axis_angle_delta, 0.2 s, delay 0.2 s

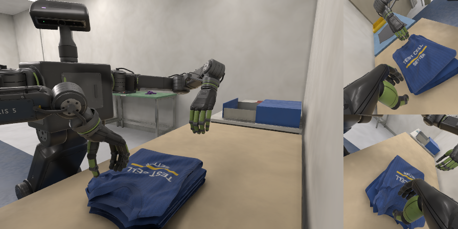R 362 -132 945, -1 -7 -100, 0 100 -7, 40, tips 15 19 124, 21 74 125, 4 74 125, -13 75 122, -27 77 109. L 499 181 1009, 0 11 -99, 0 99 11, 39, tips 15 -20 124, 21 -73 126, 4 -74 125, -13 -74 122, -28 -77 109. Base. Camera 785 -455 1202, -53 83 -21, 84 54 0

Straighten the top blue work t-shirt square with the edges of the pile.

right position: 0.0 0.0 0.0; gripper: 4.0; thumb: 0.0 0.0 0.0; index: 0.0 0.0 0.0; middle: 0.0 0.0 0.0; ring: 0.0 0.0 0.0; little: 0.0 0.0 0.0
left position: -4.4 -0.7 -1.1; rotation: -1.00 0.00 -0.01 2.8; gripper: 2.9; thumb: 0.0 -0.2 0.0; index: 0.0 0.2 -0.1; middle: 0.0 0.3 -0.1; ring: 0.0 0.2 0.0; little: 0.0 0.2 0.0
base: 0.0 0.0 0.0
